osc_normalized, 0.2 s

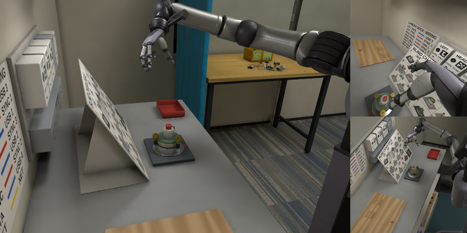R 411 -492 296, -9 47 -88, 98 19 0, 81, tips 13 -11 103, 20 89 104, 5 89 105, -8 34 56. Base. Camera 872 263 546, -51 -74 -43, -83 56 4

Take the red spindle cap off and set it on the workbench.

[0.002, -0.001, -0.140, 0.000, 0.000, 0.000, -1.00, 0.000, 0.000, 0.000, 0.000, 0.000, 0.000, 0.000, 0.000, 0.000, 0.000, 0.000, 0.000, 0.000, 0.000, 0.000]
